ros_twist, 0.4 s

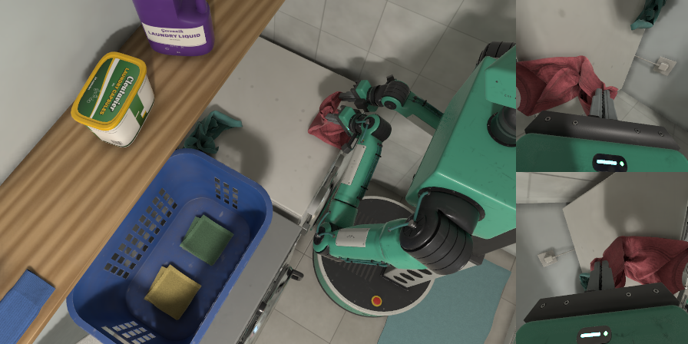R 431 -239 142, 75 -3 -66, -66 1 -75, 2. L 436 -141 142, 74 -20 -64, 65 -1 76, 2. Base. Camera 293 577 1403, 19 -31 -93, -87 -49 -2

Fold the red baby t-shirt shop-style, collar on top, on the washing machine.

right_twist: {linear: {x: -0.030, y: 0.001, z: -0.003}, angular: {x: 0.02, y: -0.08, z: 0.01}}
right_gripper: {position: 0.005}
left_twist: {linear: {x: -0.029, y: 0.004, z: -0.003}, angular: {x: 0.00, y: -0.06, z: 0.00}}
left_gripper: {position: 0.005}
cmd_vel: {linear: {x: 0.000, y: 0.000}, angular: {z: 0.000}}
